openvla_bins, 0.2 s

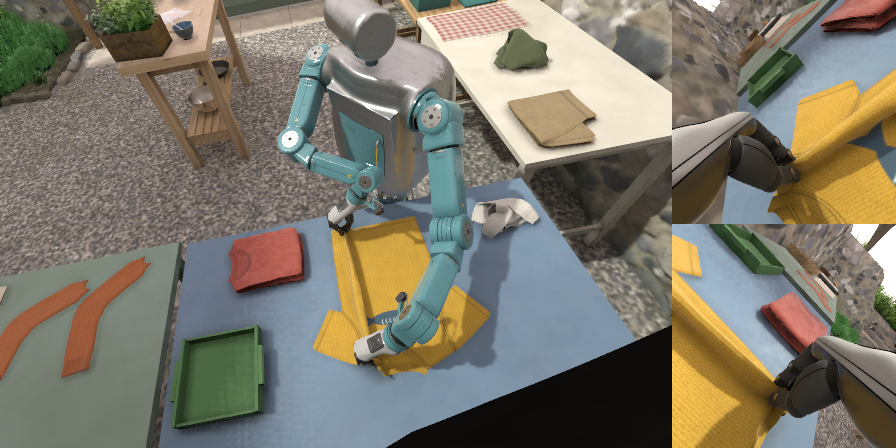R 21 24 1105, 10 60 79, -96 25 -7, 0, tips 15 36 124, 21 49 125, 2 47 124. L 88 342 859, 10 60 79, 96 -26 7, 0, tips 16 -36 125, 21 -50 125, 5 -48 125. Base. Camera 938, -12 -59 -80

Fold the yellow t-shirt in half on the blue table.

129 117 114 128 128 128 0 128 128 128 128 128 128 128 128 128 128 117 115 128 128 128 0 128 128 128 128 128 128 128 128 128 128 128 128
